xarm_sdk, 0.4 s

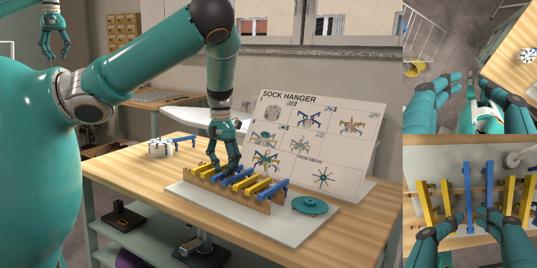R 226 -526 82, -3 -6 -100, -56 -82 7, 20, tips 0 -19 145, 12 18 147, -12 18 147. L 491 128 387, 0 0 -100, 0 -100 0, 30, tips 0 24 146, 12 -23 147, -12 -23 147. Base. Camera -675 -609 453, 95 15 -28, 16 -99 0
right.set_servo_cartesian([225.6, -525.8, 82.0, 176.1, -0.2, -34.4])
right.set_gripper_position(137)
right.move_thumb(0.0, -19.1, 145.3)
right.move_index(11.5, 18.2, 146.6)
right.move_middle(-11.5, 18.5, 146.6)
left.set_servo_cartesian([490.6, 127.8, 386.8, -179.9, -0.2, 0.1])
left.set_gripper_position(201)
left.move_thumb(0.0, 24.1, 145.6)
left.move_index(11.5, -22.9, 146.8)
left.move_middle(-11.5, -22.9, 146.8)
base.move(0.0, 0.0, 0.0)

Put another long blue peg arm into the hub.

right.set_servo_cartesian([225.6, -525.5, 67.2, 176.1, -0.3, -34.5])
right.set_gripper_position(138)
right.move_thumb(0.0, -18.5, 145.3)
right.move_index(11.5, 18.3, 146.5)
right.move_middle(-11.5, 18.0, 146.6)
left.set_servo_cartesian([490.7, 127.9, 386.5, -179.9, -0.2, 0.1])
left.set_gripper_position(198)
left.move_thumb(0.0, 23.7, 146.0)
left.move_index(11.5, -22.7, 146.8)
left.move_middle(-11.5, -22.8, 146.8)
